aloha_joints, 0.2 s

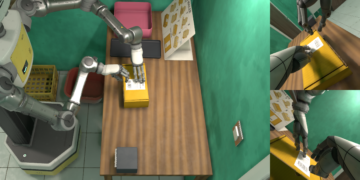R joints 37 7 -67 95 -33 -88 70, 617 73 937, 54 -15 -83, 84 8 53, 19, tips 16 32 134, 25 68 135, 6 68 135, -11 68 131. L joints 54 49 -61 89 88 -53 -41, 687 191 879, 9 7 -99, -18 98 6, 34, tips 30 -104 101, 28 -151 109, 0 -158 118, -19 -156 106. Torso joints 784. Base. Camera 668 -899 2418, 1 52 -85, 100 4 4
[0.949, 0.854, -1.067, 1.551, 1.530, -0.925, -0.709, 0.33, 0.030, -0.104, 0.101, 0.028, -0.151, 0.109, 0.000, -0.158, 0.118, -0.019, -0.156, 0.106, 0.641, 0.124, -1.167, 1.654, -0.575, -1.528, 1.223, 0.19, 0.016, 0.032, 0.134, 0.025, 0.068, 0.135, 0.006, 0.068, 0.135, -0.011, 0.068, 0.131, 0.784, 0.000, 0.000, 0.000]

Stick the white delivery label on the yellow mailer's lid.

[0.959, 0.880, -1.088, 1.642, 1.471, -0.952, -0.575, 0.28, 0.030, -0.104, 0.102, 0.029, -0.155, 0.105, -0.001, -0.145, 0.128, -0.019, -0.157, 0.104, 0.595, 0.176, -1.161, 1.831, -0.596, -1.615, 1.146, 0.17, 0.015, 0.034, 0.134, 0.025, 0.067, 0.135, 0.006, 0.067, 0.135, -0.011, 0.067, 0.131, 0.784, 0.000, 0.000, 0.000]
